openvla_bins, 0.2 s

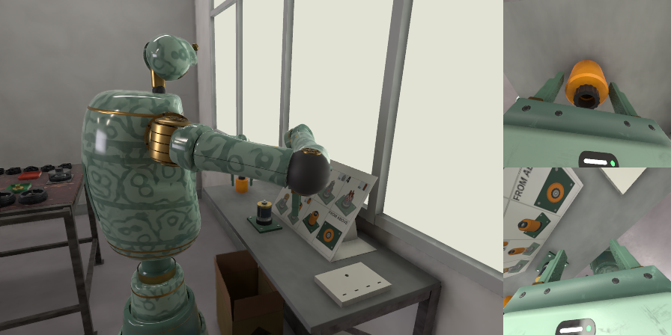R 139 119 927, 0 96 27, -22 26 -94, 80. L -49 81 1536, -1 96 26, 100 -1 8, 82. Base. Camera 1404, 1 -96 -28

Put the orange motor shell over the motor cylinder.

128 128 128 128 128 128 186 128 131 129 128 128 128 190 128 128 128
